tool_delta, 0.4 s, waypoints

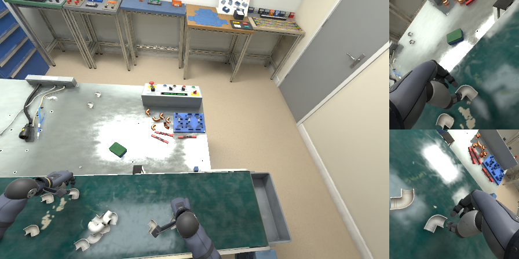R 26 822 86, 9 97 -21, -30 23 93, 4, tips 15 33 125, 16 60 125, 6 43 74, -10 40 66, -22 39 59. L -462 822 184, -5 97 -22, -14 -22 -96, 4, tips 15 -32 124, 16 -60 125, 6 -44 74, -10 -40 66, -21 -39 60. Base. Camera 1011, 11 83 55, 99 -13 0

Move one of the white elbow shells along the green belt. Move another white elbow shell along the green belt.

R501507525499500500501t500500500i500500500m500500500r500500500l500500500 L502490525500499501501t500500500i500500499m500500500r500500501l500500500 B500500500
